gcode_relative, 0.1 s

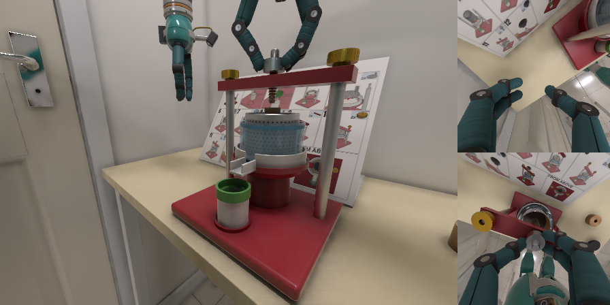R 432 157 237, -1 -1 -100, 30 -95 1, 22, tips 0 -19 145, 12 21 146, -12 19 146. L 464 385 201, -1 0 -100, -75 -66 1, 35, tips 0 27 146, 12 -26 147, -12 -26 147. Base. Head 34 15. Camera 169 53 173, 80 55 -26, 56 -83 0

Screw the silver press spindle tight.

T1 G91 G1 X0.4 Y-0.1 Z-0.1 A0.1 B-0.1 C-2.4 S25.1
T1 M100 (thumb) 0.0 -1.4 0.0
T1 M100 (index) 0.0 1.0 0.1
T1 M100 (middle) 0.0 1.0 0.1
T2 G91 G1 X0.0 Y0.0 Z0.0 A0.0 B0.0 C0.0 S35.3
